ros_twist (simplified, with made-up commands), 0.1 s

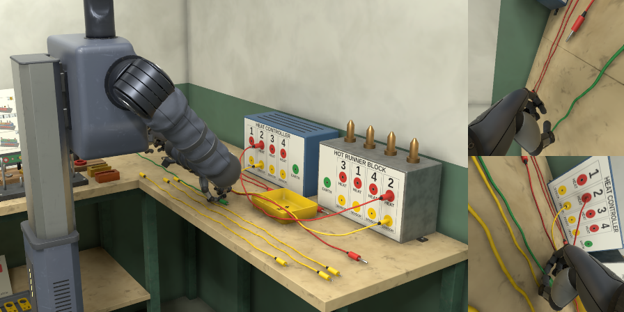R 423 105 850, 12 -42 -90, 97 26 0, 0, tips 18 37 107, 19 54 108, 7 44 75, -10 40 66, -21 39 59. L 398 572 893, -3 51 -86, -100 -6 0, 6, tips 17 -32 106, 18 -63 108, 6 -43 74, -10 -40 66, -21 -39 60. Base. Camera -403 -1475 1542, 46 84 -29, 87 -49 0

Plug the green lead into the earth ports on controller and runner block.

right_twist: {linear: {x: 0.000, y: 0.000, z: 0.000}, angular: {x: 0.00, y: 0.00, z: 0.00}}
right_gripper: {position: 0.000}
right_thumb: {thumb_x: 0.010, thumb_y: -0.001, thumb_z: 0.002}
right_index: {index_x: 0.010, index_y: -0.009, index_z: 0.002}
right_middle: {middle_x: 0.000, middle_y: 0.000, middle_z: 0.000}
right_ring: {ring_x: 0.000, ring_y: 0.000, ring_z: 0.000}
right_little: {little_x: 0.000, little_y: 0.000, little_z: 0.000}
left_twist: {linear: {x: 0.000, y: 0.000, z: 0.000}, angular: {x: 0.00, y: 0.00, z: 0.00}}
left_gripper: {position: 0.006}
left_thumb: {thumb_x: 0.000, thumb_y: 0.000, thumb_z: 0.000}
left_index: {index_x: 0.000, index_y: 0.000, index_z: 0.000}
left_middle: {middle_x: 0.000, middle_y: 0.000, middle_z: 0.000}
left_ring: {ring_x: 0.000, ring_y: 0.000, ring_z: 0.000}
left_little: {little_x: 0.000, little_y: 0.000, little_z: 0.000}
cmd_vel: {linear: {x: 0.000, y: 0.000}, angular: {z: 0.00}}
